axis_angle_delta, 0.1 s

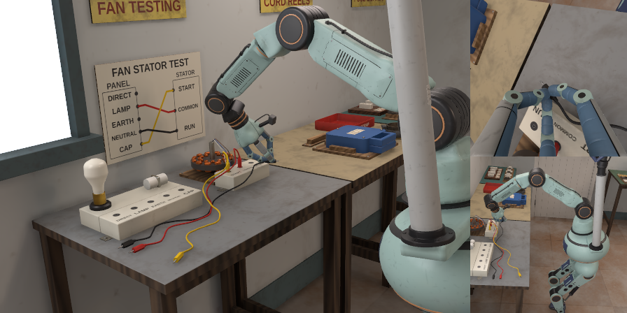R 520 -138 74, -28 -51 -81, 4 84 -54, 1, tips 0 -5 142, 10 2 144, -9 2 144. Base. Camera -407 1021 517, 65 -71 -28, -74 -67 -5

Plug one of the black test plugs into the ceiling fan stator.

position: 0.6 -0.1 0.6; rotation: 0.72 0.28 -0.63 8.9; gripper: 0.7; thumb: 0.0 1.0 -0.6; index: -2.2 -0.9 -1.5; middle: 2.2 -0.8 -1.4
base: 0.0 0.0 0.0
